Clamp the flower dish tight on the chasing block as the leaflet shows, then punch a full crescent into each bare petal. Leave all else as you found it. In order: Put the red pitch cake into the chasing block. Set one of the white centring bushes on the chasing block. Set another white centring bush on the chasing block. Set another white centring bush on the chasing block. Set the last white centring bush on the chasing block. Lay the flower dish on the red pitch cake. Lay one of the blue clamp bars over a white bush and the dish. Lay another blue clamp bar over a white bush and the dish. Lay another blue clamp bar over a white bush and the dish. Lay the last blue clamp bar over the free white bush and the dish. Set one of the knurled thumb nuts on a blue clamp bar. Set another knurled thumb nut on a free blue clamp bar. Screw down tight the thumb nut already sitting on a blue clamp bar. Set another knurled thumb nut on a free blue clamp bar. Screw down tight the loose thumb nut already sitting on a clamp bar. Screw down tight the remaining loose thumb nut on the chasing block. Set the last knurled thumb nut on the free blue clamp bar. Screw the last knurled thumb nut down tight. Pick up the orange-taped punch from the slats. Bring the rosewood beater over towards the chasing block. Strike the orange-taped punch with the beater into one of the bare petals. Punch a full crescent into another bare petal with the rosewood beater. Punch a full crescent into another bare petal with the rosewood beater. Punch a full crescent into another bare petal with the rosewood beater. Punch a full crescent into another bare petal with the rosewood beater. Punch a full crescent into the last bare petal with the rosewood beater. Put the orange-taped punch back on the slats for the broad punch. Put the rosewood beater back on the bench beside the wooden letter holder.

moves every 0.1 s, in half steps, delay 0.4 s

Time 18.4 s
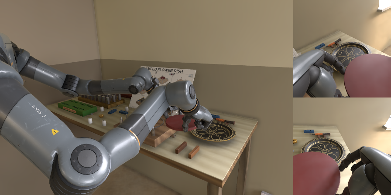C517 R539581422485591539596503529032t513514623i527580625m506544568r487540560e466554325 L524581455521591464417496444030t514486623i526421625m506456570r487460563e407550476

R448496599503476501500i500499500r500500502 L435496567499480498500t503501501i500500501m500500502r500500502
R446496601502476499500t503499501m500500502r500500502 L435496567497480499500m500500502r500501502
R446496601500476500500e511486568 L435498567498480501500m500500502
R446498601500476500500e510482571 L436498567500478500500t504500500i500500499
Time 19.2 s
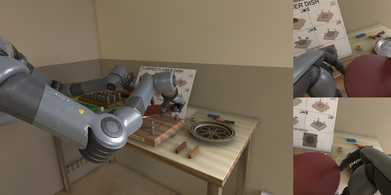C517 R520580461473591532581504559033t514513623i527580625m506544572r487541564e471552350 L495581487531591471440496420033t513487624i527420626m506456572r487460564e378558490

R485548518502496499500i500497500r500500499 L495546504
R489552510i500498500m500500498 L501548497500500500500e495508493
R492546507t503501500 L504542494
R491526505503500501500t503500500i500499500 L504526494
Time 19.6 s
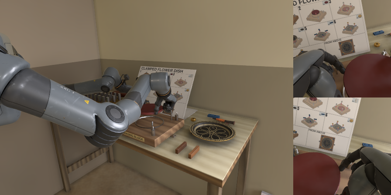C517 R513584475469591529574504567033t513513623i527581625m506544573r487541564e471550362 L486585498535590475449496414033t513487623i527420625m506456573r487460565e367559492

R491508505m500500501 L504508492
hold
Rr500500501
Rm500500501 L504496494
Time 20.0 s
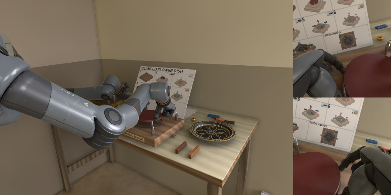C517 R512594476469591528573504568032t514513623i527581625m506544571r487541564e469552364 L485595498534591475449496414033t513487623i527419625m506456573r487460565e365561490

R492506507 L505504496
R492514507 L505512496
R492518507 L504516494
R492516507 L504514494
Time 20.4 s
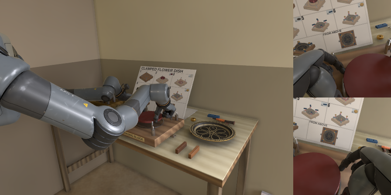C517 R512594476469591529574503568033t513513623i527581625m506544572r487541564e468552364 L485596498534591476449496414033t513487623i527419625m506456573r487460565e365562490

R491516505 L504512494
R493512505 L504510494
R495506504 L502506495
R497502503 L501506496i500501500
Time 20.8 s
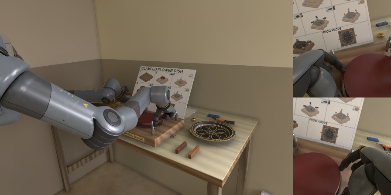C517 R512597476469591529574503568033t513513623i527581625m506544573r487541564e468553365 L485599499534591476449496414033t513487623i527419625m506456573r487460565e365562489

R498500501m500500499 L499504498i500502500
R502500499 L497504499t503499500m500500499r500500499
R503500497i500498500r500500499 L496504501t503498500i500503500
R505498496t503502500i500497500 L494504502i500502500
